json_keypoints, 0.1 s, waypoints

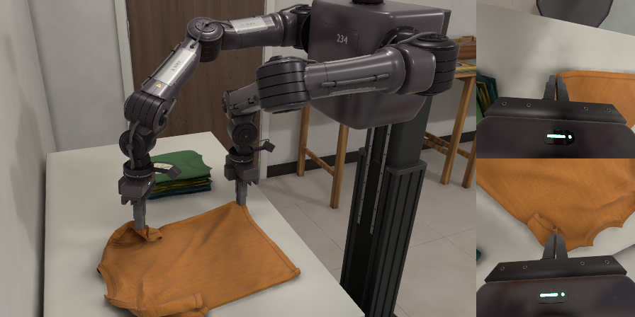R 618 -51 76, 8 7 -99, 52 85 10, 3. L 328 -92 46, 0 0 -100, -2 100 0, 3. Base. Camera 774 839 685, -38 -81 -44, -91 42 1
{"right": {"points": [607.5, -59.1, 195.5, 611.7, -60.1, 75.1, 623.5, -41.0, 77.4]}, "left": {"points": [328.3, -91.5, 166.1, 327.8, -80.5, 46.1, 328.3, -103.3, 46.2]}, "base": [0.0, 0.0, 0.000]}

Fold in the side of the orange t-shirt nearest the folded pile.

{"right": {"points": [609.4, -47.8, 204.9, 618.1, -45.1, 84.8, 629.6, -28.6, 87.7]}, "left": {"points": [325.6, -85.3, 176.2, 325.3, -74.1, 56.2, 325.9, -96.4, 56.2]}, "base": [-0.4, -0.1, 0.000]}
